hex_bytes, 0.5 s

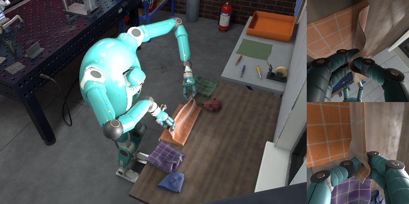R 53 1197 993, 56 81 -15, 74 -57 -35, 0, tips 0 -2 142, 12 5 145, -12 6 145. L 192 1208 1248, 6 58 -81, 75 -56 -35, 0, tips 0 1 141, 12 -4 145, -12 -7 146. Base. Camera 2078, -3 70 71, 100 4 0

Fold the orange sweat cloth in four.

7F062E86E67C80B7DCFFF80080080080080080080080080085F6A285F6ED7F890BFFF800800800800800800800800800800800800
